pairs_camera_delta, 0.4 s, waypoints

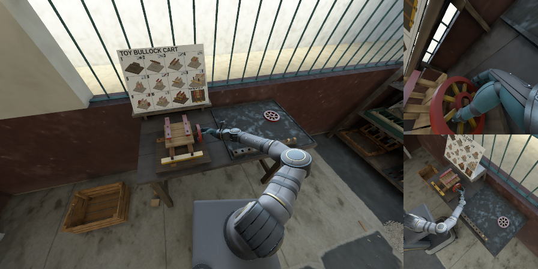R -17 -12 815, -98 15 -10, -14 -30 94, 69, tips 12 -3 105, 17 79 106, 3 78 105. Base. Camera 1447, 0 -65 -76

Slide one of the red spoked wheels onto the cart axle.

position x=-20 y=+3 z=-3 grip=-15 thumb thumb_x=-1 thumb_y=+12 thumb_z=+1 index index_x=+0 index_y=-9 index_z=+1 middle middle_x=+0 middle_y=-5 middle_z=+0 | base forward=+0 left=+0 turn_left=+0.0
